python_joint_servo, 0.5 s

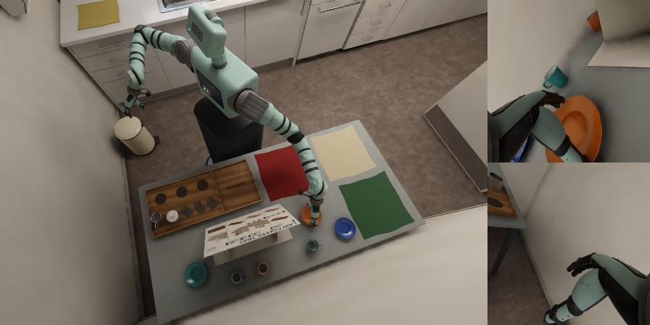R joints 30 84 -34 134 73 -81 87, 398 -293 1061, 0 1 -100, 100 0 0, 72, tips 13 -3 105, 18 81 105, 3 82 106. L joints -33 29 56 79 69 -56 0, 40 733 853, 3 3 -100, -61 -79 -4, 81, tips 13 21 98, 19 -94 101, 3 -91 104. Torso joints 354. Base. Camera 431 667 2066, -25 -31 -92, -75 66 -2
right.servo_j([0.530, 1.460, -0.597, 2.342, 1.272, -1.406, 1.510])
right.gripper.move(0.072)
right.move_thumb(0.013, -0.003, 0.105)
right.move_index(0.018, 0.081, 0.105)
right.move_middle(0.003, 0.082, 0.106)
left.servo_j([-0.572, 0.507, 0.980, 1.373, 1.207, -0.975, 0.000])
left.gripper.move(0.081)
left.move_thumb(0.013, 0.021, 0.098)
left.move_index(0.019, -0.094, 0.101)
left.move_middle(0.003, -0.091, 0.104)
torso.move(0.354)
base.move(0.000, 0.000, 0.000)

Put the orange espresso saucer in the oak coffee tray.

right.servo_j([0.531, 1.459, -0.598, 2.343, 1.272, -1.408, 1.511])
left.servo_j([-0.579, 0.511, 0.983, 1.388, 1.211, -0.985, 0.015])
left.gripper.move(0.068)
left.move_thumb(0.010, 0.007, 0.103)
left.move_index(0.017, -0.068, 0.106)
left.move_middle(0.004, -0.081, 0.105)
